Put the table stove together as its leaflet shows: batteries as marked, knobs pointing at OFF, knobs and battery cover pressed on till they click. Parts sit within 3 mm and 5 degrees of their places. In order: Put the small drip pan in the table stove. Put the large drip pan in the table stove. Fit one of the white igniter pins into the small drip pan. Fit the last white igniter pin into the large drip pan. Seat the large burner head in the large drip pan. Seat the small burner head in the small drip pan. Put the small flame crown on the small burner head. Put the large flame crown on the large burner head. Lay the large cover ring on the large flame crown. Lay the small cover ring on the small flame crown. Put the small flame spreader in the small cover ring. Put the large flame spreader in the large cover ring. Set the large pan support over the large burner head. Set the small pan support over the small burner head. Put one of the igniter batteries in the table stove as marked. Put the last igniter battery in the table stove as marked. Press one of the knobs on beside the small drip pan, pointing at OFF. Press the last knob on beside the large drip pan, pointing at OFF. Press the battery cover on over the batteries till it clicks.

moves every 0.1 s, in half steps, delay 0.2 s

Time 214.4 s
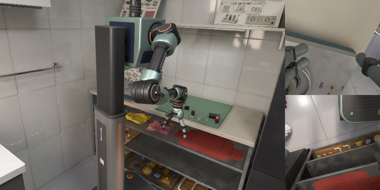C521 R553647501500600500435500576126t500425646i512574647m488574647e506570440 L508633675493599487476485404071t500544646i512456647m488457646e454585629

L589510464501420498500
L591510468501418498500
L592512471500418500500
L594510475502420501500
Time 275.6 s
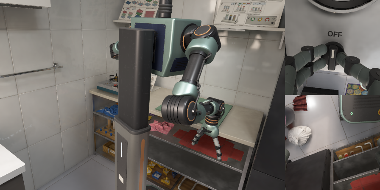C521 R586647457500600500442500582126t500425646i512574647m488574647e534570400 L471643684497600504584505446015t500514644i512483647m488482646e456554610

Lt500518501m500496500
Lt500502501
Lt500495501
hold
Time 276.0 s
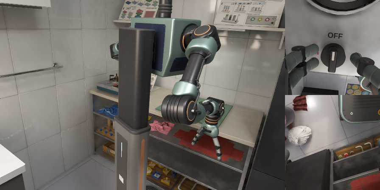C521 R586647457500600500442500582126t500425646i512574647m488574647e534570400 L471643685497600504584505446048t500537645i512472647m488472647e456554610

Lt500496500
L498494499
L498478499
L504462495500502500500
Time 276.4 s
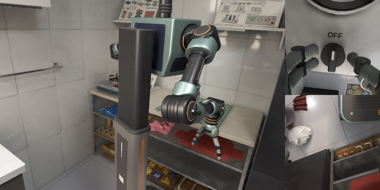C521 R586647457500600500442500582126t500425646i512574647m488574647e534570400 L471643684497600504584505447042t500531646i512471647m488471647e456554610

L522456484500512500500
L544464468500522500500
L569480447498536499500
L586498432497546498500
